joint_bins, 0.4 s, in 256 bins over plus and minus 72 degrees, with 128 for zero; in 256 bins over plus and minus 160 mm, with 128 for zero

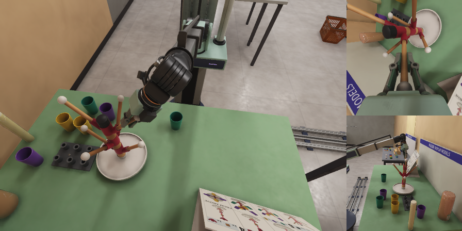R joints 4 111 186 186 -35 -99 -38, 849 -184 365, 10 -57 -81, -39 73 -56, 13. Torso joints 668. Base. Camera 1118 -16 815, -57 -6 -82, -13 99 2

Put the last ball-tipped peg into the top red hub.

130 126 126 126 128 130 127 0 128 128 128 128
